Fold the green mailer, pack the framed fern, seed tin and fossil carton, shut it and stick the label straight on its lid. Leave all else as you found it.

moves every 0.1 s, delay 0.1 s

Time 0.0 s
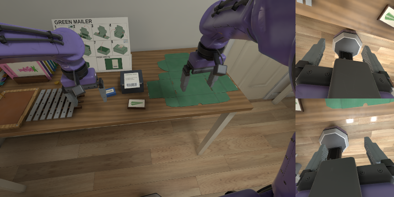C549 R547589342500600500598500520094e535507263 L449601335500600500598500520094e439510260

hold
B500500498
B500500492
B500500482
B500500472
R502500500 B500500464
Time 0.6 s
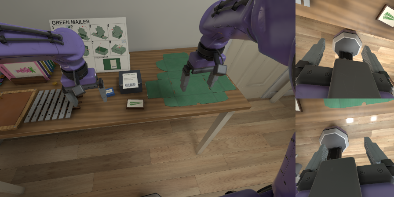C549 R547589342500600500598500520094e536507263 L449601335500600500598500520094e440510261

L502500500 B500500457
B500500449
R501500499 B500500441
B500500434
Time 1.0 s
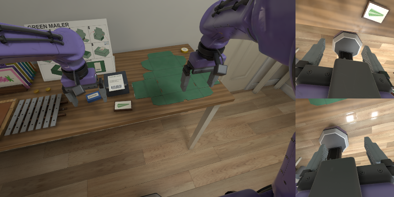C549 R547589342500600500598500520094e537507263 L449601335500600500598500520094e440510261

L501499501 B500500429
B500500424
B500500420
L501500500 B500500417
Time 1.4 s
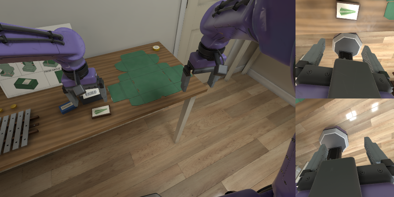C549 R547590342500600500598500520094e537507262 L449601335500600500598500520094e440510262

B500500414
R501500500 B500500412
B500500412
B500500413
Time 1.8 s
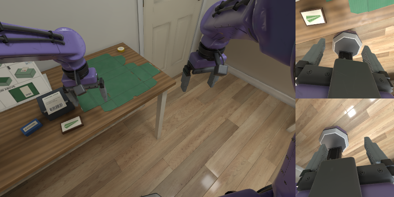C549 R547590342500600500598500520094e537507262 L450601335500600500598500520094e440510262

B500500414
B500500415
B500500419
B500500423
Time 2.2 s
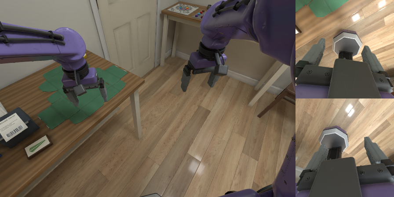C549 R547590342500600500598500520094e537507262 L450601335500600500598500520094e440510262

B500500428
B500500434
B500500441
L499500499 B500500448
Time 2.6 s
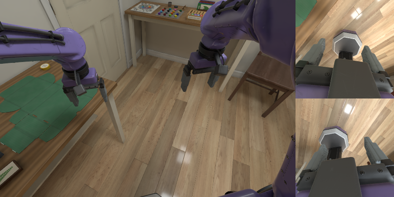C549 R547590342500600500598500520094e536507263 L450601335500600500598500520094e440510261

R499499500 B500500455
B500500464
R498499500 B500500472
B500500481
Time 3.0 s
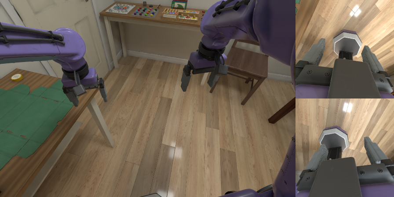C549 R547589342500600500598500520094e536507263 L449601335500600500598500520094e439510260

L498500500 B500500490
R498500500 B503500498
L498500499 B510500501
L499500500 B521500501
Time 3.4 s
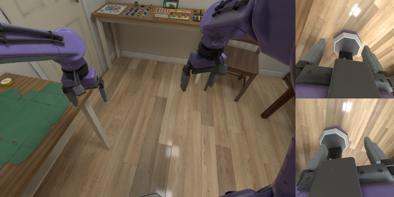C549 R547589342500600500598500520094e535507265 L449601335500600500598500520094e439510261

B533500500
B543500500
B552500500
B559500500
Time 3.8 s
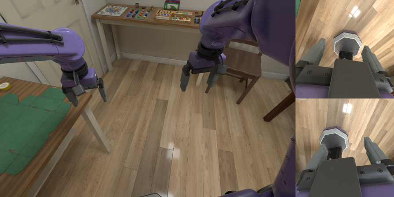C549 R546589342500600500598500520094e535507266 L449601335500600500598500520094e438510263

B565500500
B569500501
B572500501
B572500500
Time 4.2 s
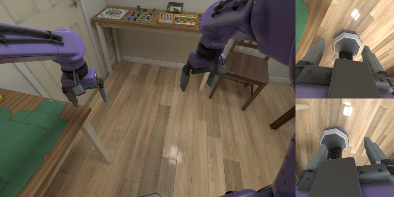C549 R546589342500600500598500520094e534507267 L449601335500600500598500520094e438510264

B570500500
B567500500
B562500500
B556500500
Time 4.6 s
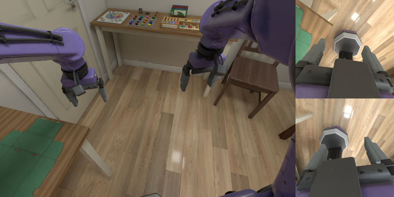C549 R546590342500600500598500520094e535507266 L449601335500600500598500520094e438510262

B548500500
R501499498 B539500500
B528500500
B517500500
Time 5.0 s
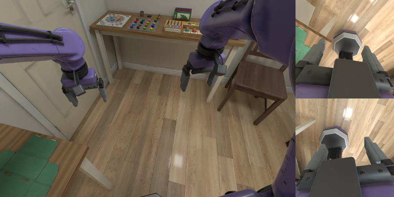C549 R547590342500600500598500520094e535507264 L449601335500600500598500520094e439510260

B506500501
B500500506
B499500515
B500500525
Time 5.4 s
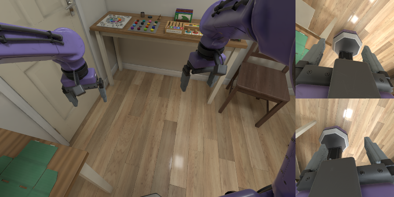C549 R547589342500600500598500520094e535507264 L449601335500600500598500520094e438510259

R498501502 L498501501 B500500534
B500500543
R498500500 B500500551
L499499498 B500500558
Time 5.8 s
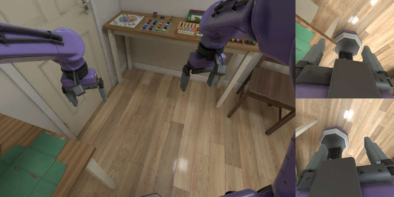C549 R546590342500600500598500520094e534507264 L449601335500600500598500520094e438510258

B500500565
B500500571
L499500500 B500500577
B500500581
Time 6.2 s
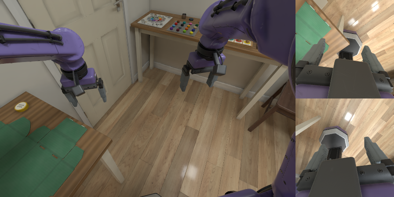C549 R546590342500600500598500520094e534507264 L449601335500600500598500520094e437510258

L499500499 B500500584
R499499500 B500500586
B500500587
B500500588
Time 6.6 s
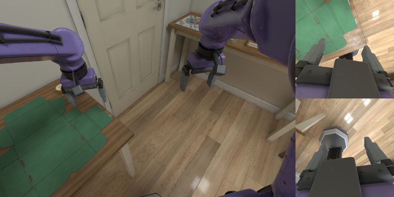C549 R546590342500600500598500520094e534507264 L449601335500600500598500520094e437510257

B500500587
R500500499 B500500585
B500500581
B500500577
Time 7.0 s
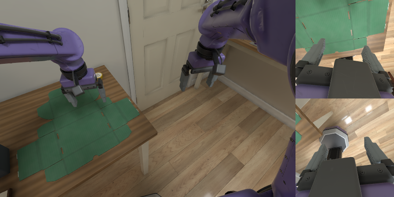C549 R546589342500600500598500520094e534507264 L449601335500600500598500520094e438510258

B500500572
B500500566
L501500500 B500500559
R501500500 B500500551
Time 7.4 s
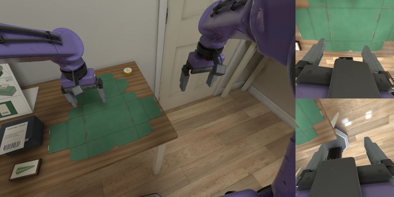C549 R546590342500600500598500520094e534507264 L449601335500600500598500520094e438510258

B500500543
R502500500 B500500535
B500500526
L501500500 B500500516
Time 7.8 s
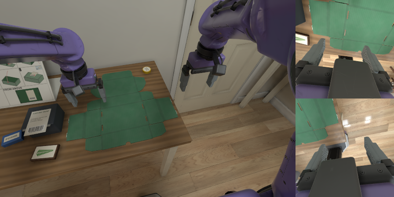C549 R546590342500600500598500520094e535507264 L449601335500600500598500520094e438510259

R502500499 L502500501 B500500507
hold
hold
hold
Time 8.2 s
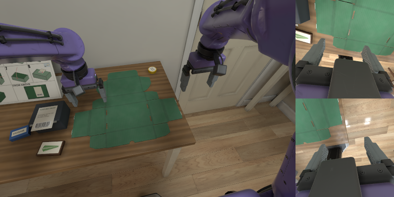C549 R547590342500600500598500520094e535507263 L449601335500600500598500520094e439510260

hold
hold
L501501499
L503505494497501499500e494501502
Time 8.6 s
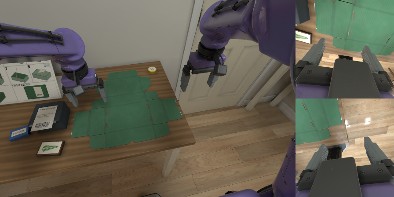C549 R547590342500600500598500520094e536507263 L449601335500600500598500520094e439510260

L508513484493502498500e484504506
L513522472488503497500e470509510
L518528461485505497500e457514514
L521529453483506497500e445521516
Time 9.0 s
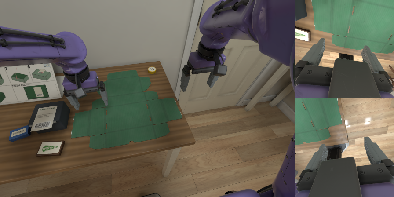C549 R547590342500600500598500520094e535507263 L451605330502600492598500518094e432512262

L521524450484508497500e435529516
L518517453488508497500e428537513
L511508462495507498500e425545508
L502500474502504499500e425550502
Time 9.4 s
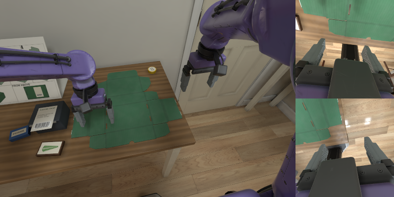C549 R547590342500600500598500520094e535507263 L458613315503597476600499510094e412522267

L494494487509500499500e430553495
L486490498514496500500e437552488
L480488506516492500500e447548484
L478487510516490501500e457540482
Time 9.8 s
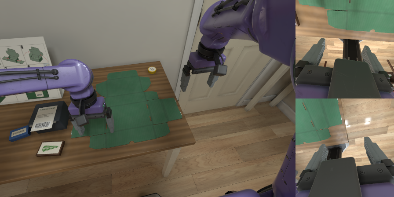C549 R547590342500600500598500520094e536507263 L456611310504599484600498509094e392537265

L479488511514490501500e469531484
L485492508510492501500e480520488
L491495505e489512493
hold
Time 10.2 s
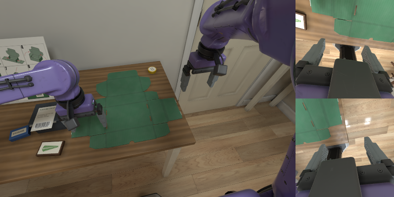C549 R547589342500600500598500520094e536507263 L451608313504600499598496518094e384545261

hold
L500500500501500500500
hold
hold
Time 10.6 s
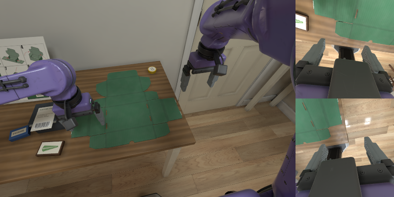C549 R547589342500600500598500520094e535507263 L450608314504600501598496519094e383546260

L500500500500500500500
R499503498498500500500
R496512493495500499500e505499507
R492524484489499498500e511499514
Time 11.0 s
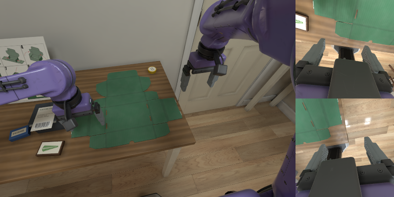C549 R546590342500600499598500520094e536507264 L450608314504600501598496519094e383546260

R487537473482498497500e519499522
R483547462476496496500e526501531
R479552452473494494500e534504539
R476552445472491492500e541508546
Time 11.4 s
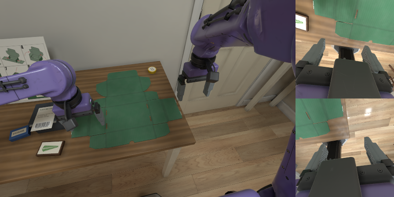C549 R543601334503598481598501522094e542507272 L450608314504600501598496519094e383546260

R474547442473488491500e548514551
R473539444478486492500e554520554
R472529451485485493500e559528554
R471519463493485496500e562535551
